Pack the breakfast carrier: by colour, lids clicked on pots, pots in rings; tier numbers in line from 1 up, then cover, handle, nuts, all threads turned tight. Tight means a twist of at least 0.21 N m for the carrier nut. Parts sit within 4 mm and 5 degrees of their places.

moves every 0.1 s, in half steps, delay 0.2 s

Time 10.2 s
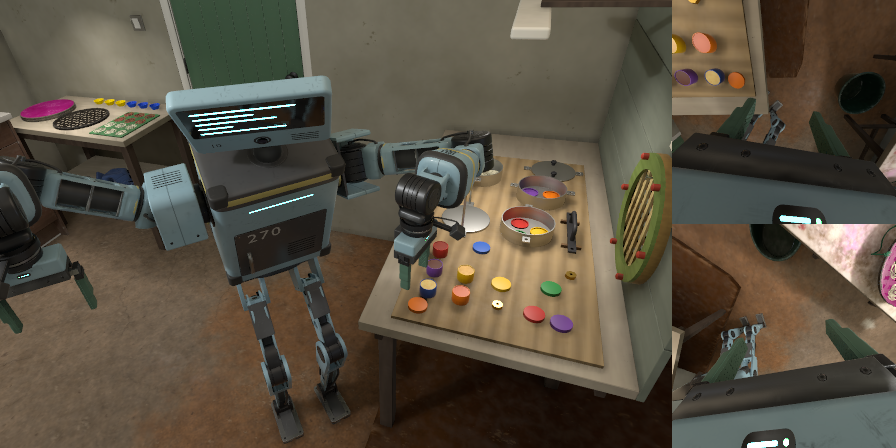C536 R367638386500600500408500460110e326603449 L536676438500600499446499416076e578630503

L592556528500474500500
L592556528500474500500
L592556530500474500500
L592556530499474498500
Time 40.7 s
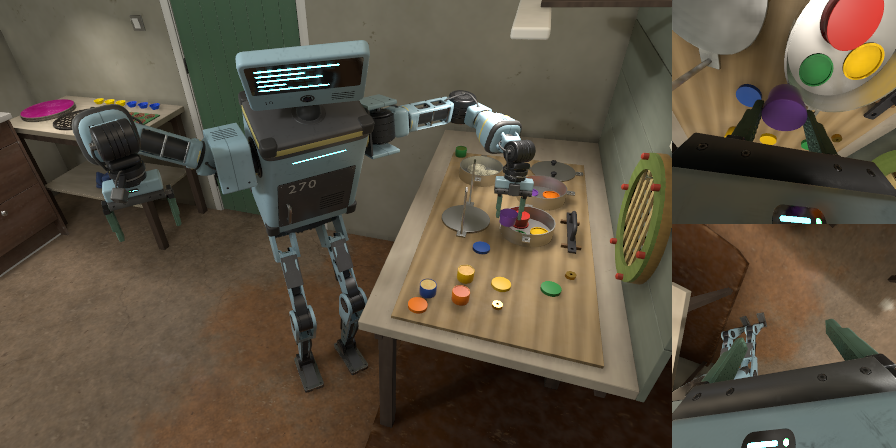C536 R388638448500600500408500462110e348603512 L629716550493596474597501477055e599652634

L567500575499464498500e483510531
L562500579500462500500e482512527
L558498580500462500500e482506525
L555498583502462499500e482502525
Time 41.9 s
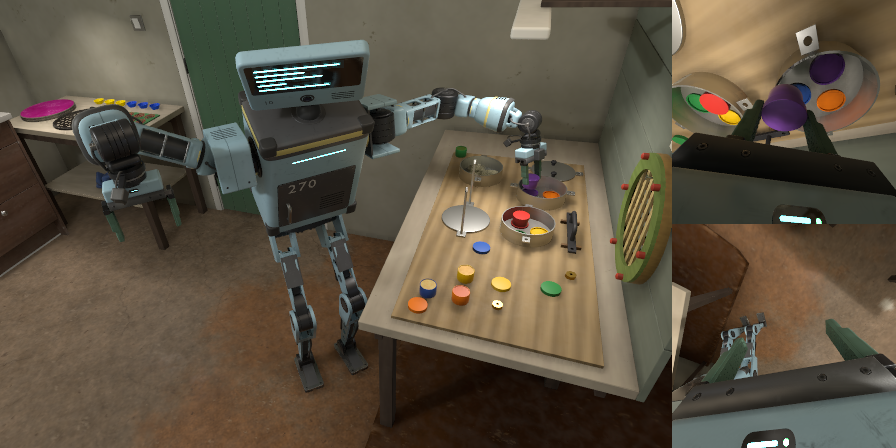C536 R388638448500600500408500462110e348603512 L666716605515597479581501559055e588654649

L515498533500486500500
L506498515
hold
L500500500
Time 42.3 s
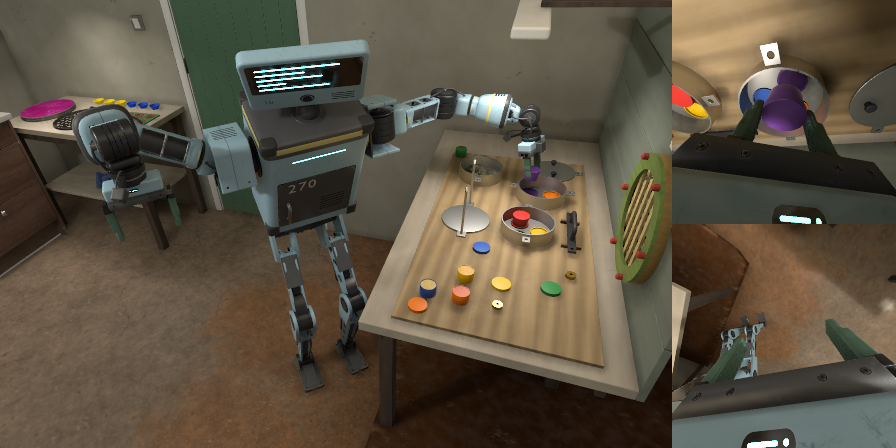C536 R388638448500600500408500462110e348603512 L671716616517597481571501570055e588654649

hold
hold
hold
L504510499499500498500
L508524498
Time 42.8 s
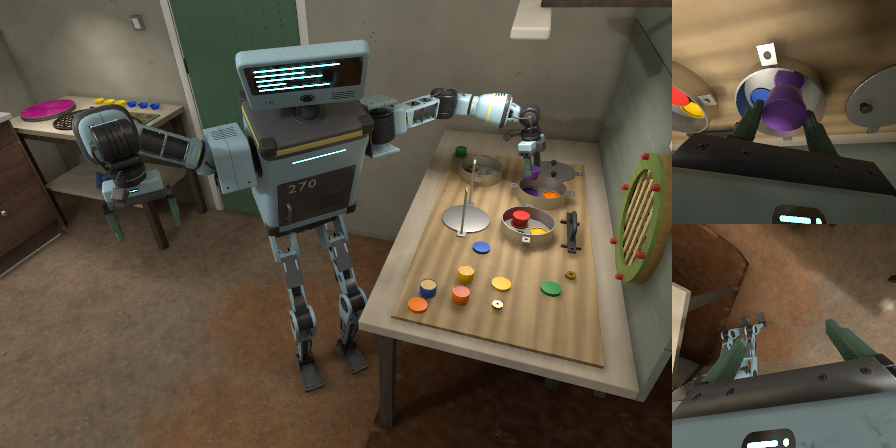C536 R388638448500600500408500462110e348603512 L671716616518597481571501570055e588654649

L512546497499500498500
L512562499e512516484
L508558500
L502544499
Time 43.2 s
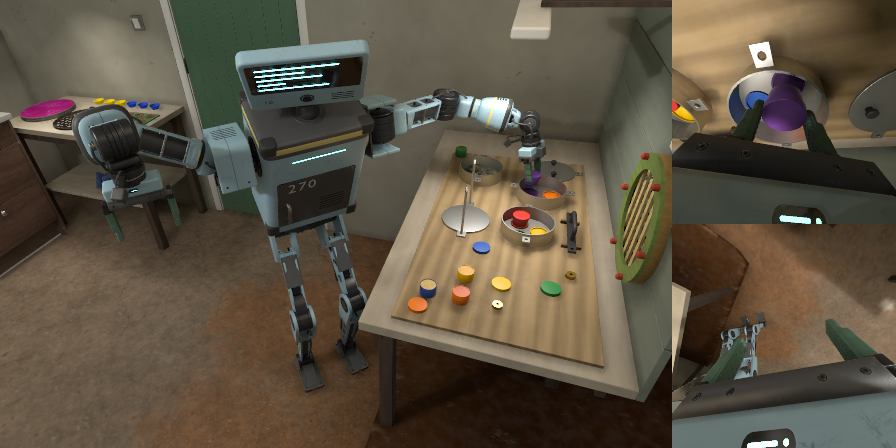C536 R388639447500600500408500462110e348603512 L673725615519596481571500570055e590656647

L500528500
L498520501500500500511
L500508500
L500502500
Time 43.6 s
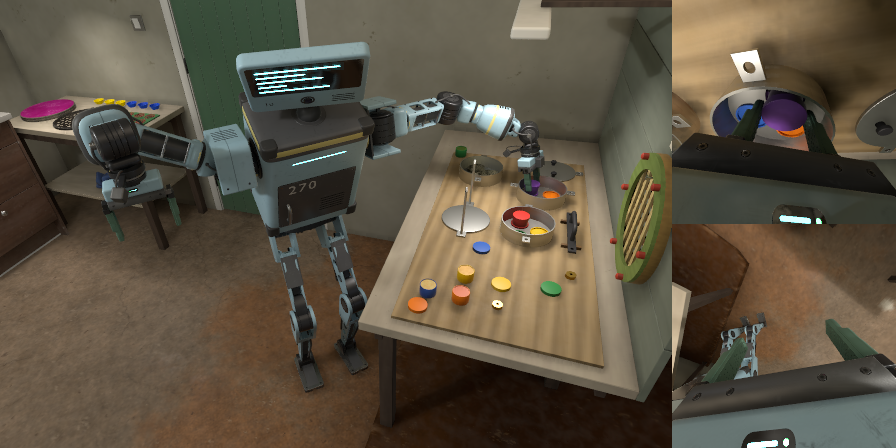C536 R388638448500600500408500462110e348603512 L673733615519596481571500570063e591658645

hold
L500498500
L500488500
L500474500
L497462495500502500500
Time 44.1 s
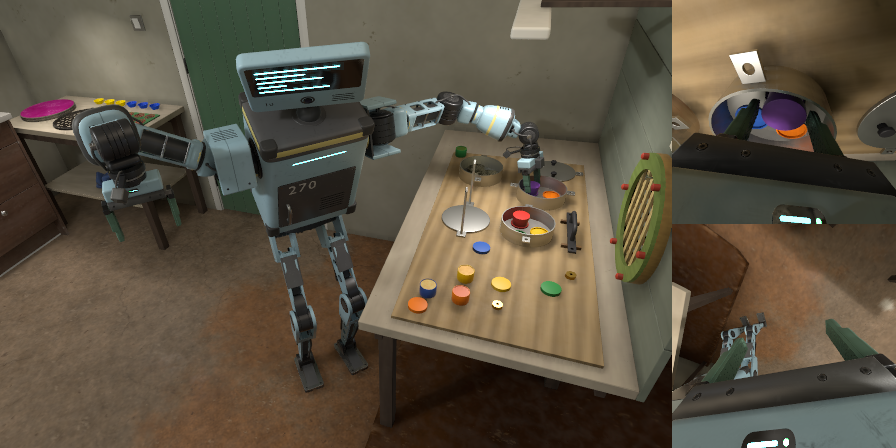C536 R388638448500600500408500462110e348603512 L673732615519596481571500570066e591657645

L490456484500504500500
L480468464502512501500e490498511
L468484442507522502510
L458496420507528502500
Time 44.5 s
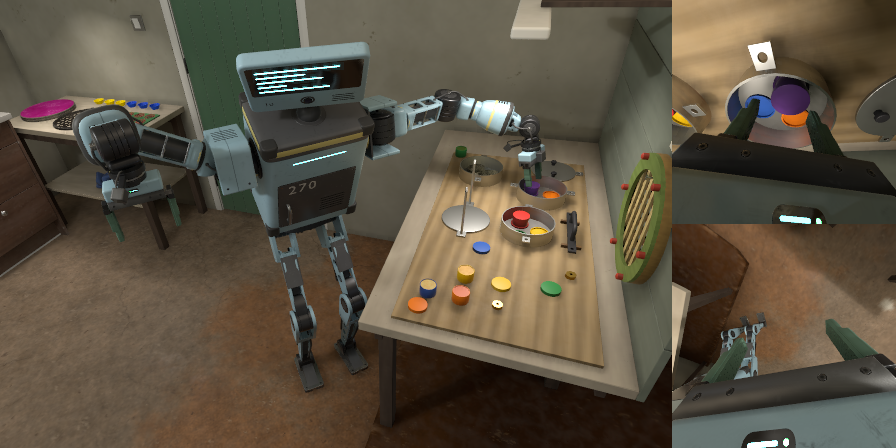C536 R387638448500600500408500462110e348603512 L671724611518597481575499567066e590656647

L449500408507532504500
L448500402507534504500
L448500402509534504500e520496474
L445500401509534504500e522500467
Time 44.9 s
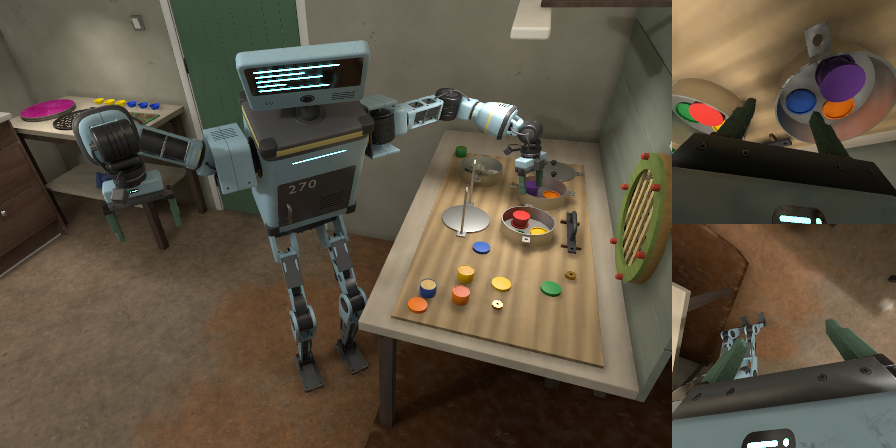C536 R387639448500600500408500462110e348603512 L661723592511598483588498548076e592654644

L445498401507534504500
L444500405507534504500
L442500405507536504500
L439500408509536502500
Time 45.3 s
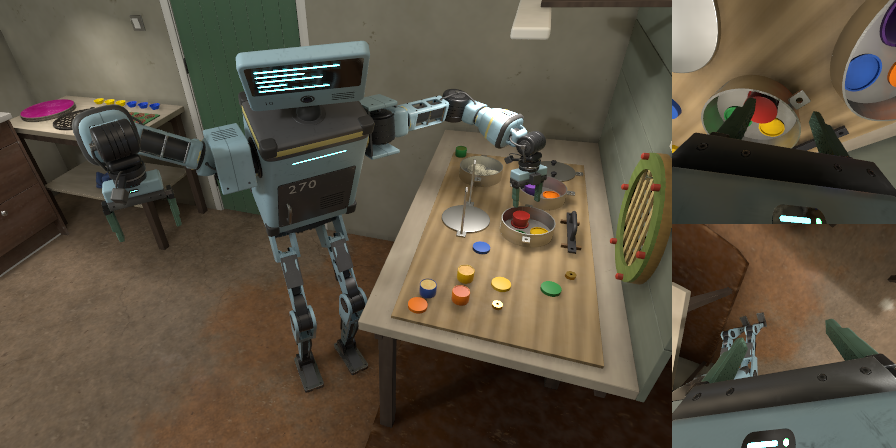C536 R388638448500600500408500462110e348603512 L648723571505599488597498523076e598653636

L435500409509534502500
L432500412508534500500
L432498414508534498500
L429500417508534498500
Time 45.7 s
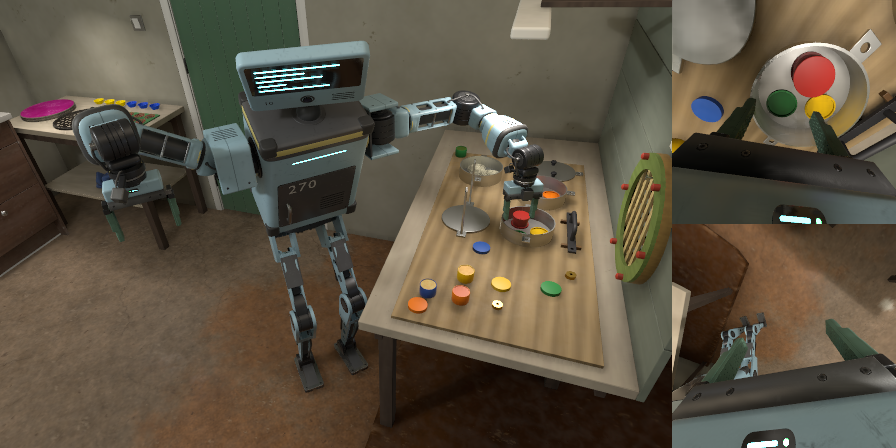C536 R388638448500600500408500462110e348603512 L634723551501600493600498496076e603651624

L425500418508534498500
L425500420510534497500e519490421
L425500420510534497500
L425496420508534498500
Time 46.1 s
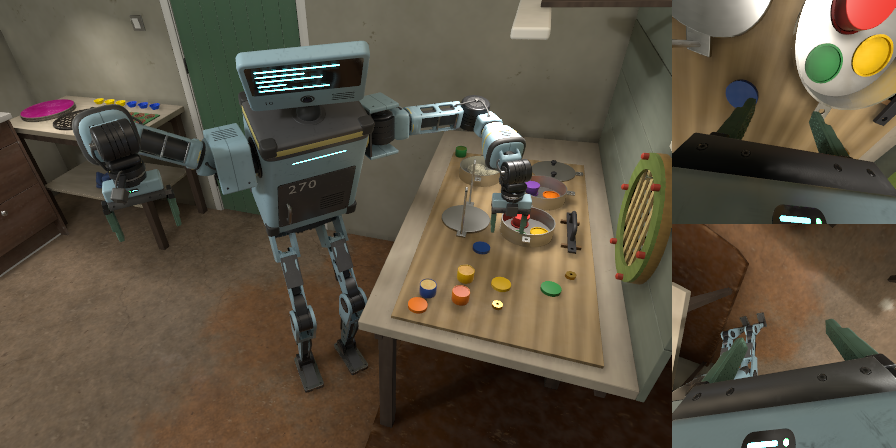C536 R388638448500600500408500462110e348603512 L618724533502600500596498470076e608650608

L420500424508534498500
L419500426507534496500
L417500429507534496500e491492401
L415500429507534496500e484490401
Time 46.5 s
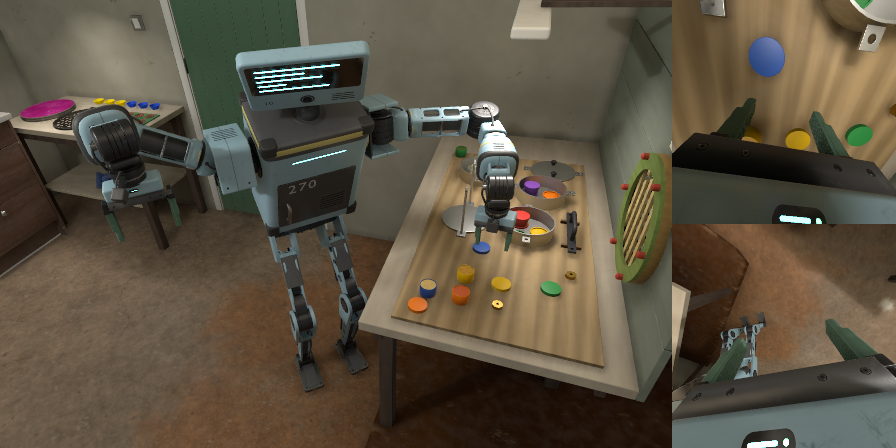C536 R388638448500600500408500462110e348603512 L600723517505600505585498447076e609649588

L414498431507534494500e478492400
L412502438506534492500e473496404
L410498439504534493500e465496406
L408498441504534493500e460498409
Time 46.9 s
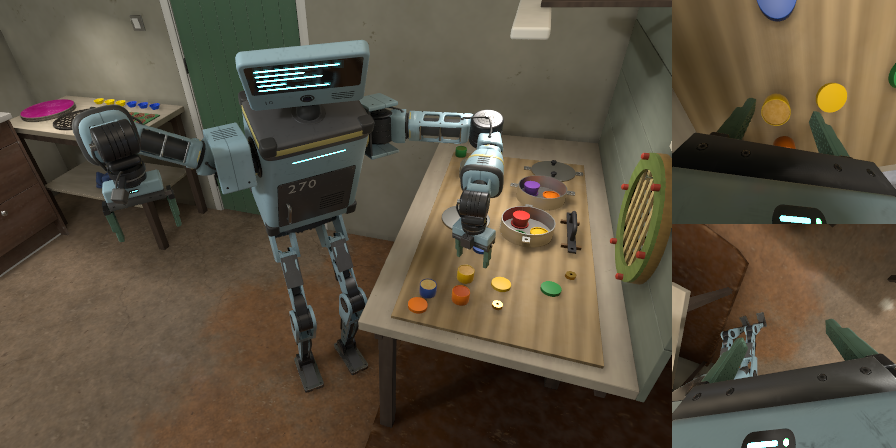C536 R388639447500600500408500462110e348603512 L581724502512599508568498426076e604647566

L406498442504534493500e451498407
L406502442505534495500e443500409
L408498439505534495500
L414500446504530493500
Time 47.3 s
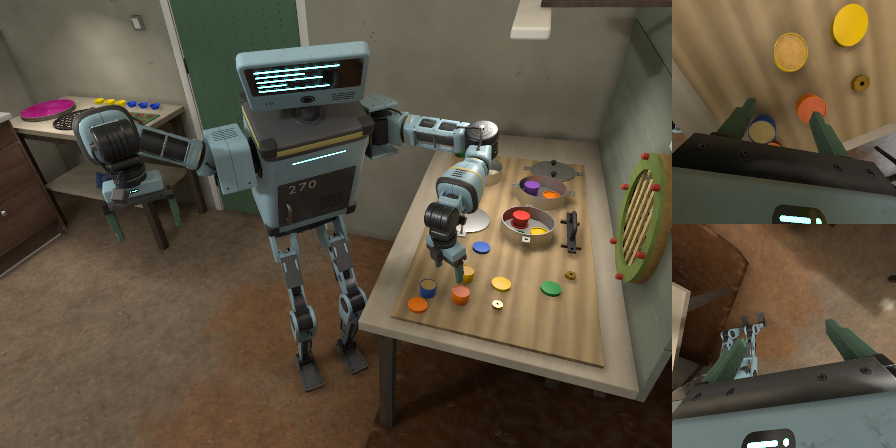C536 R388638448500600500408500462110e348603512 L561723489519598508546498411076e593647545

L423500452504526493500
L445498465503520495500
L467498478501514498500
L487500491500506500500
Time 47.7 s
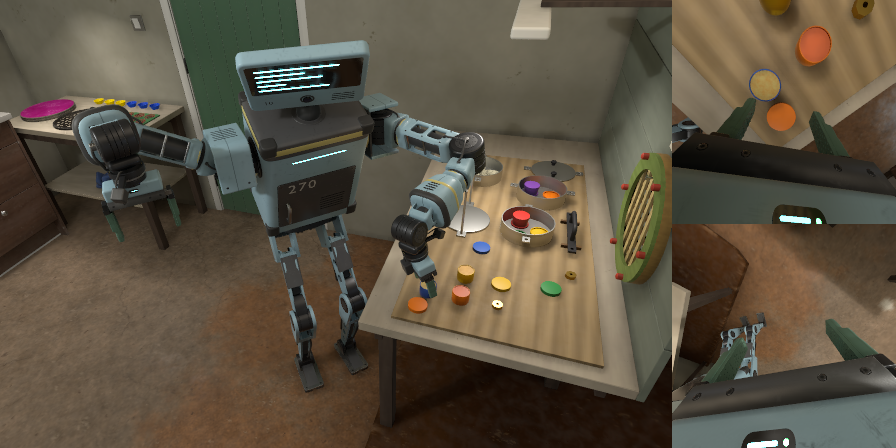C536 R387639447500600500408500462110e348603512 L544723479525596507527500404076e580648531

hold
L500500500
hold
hold
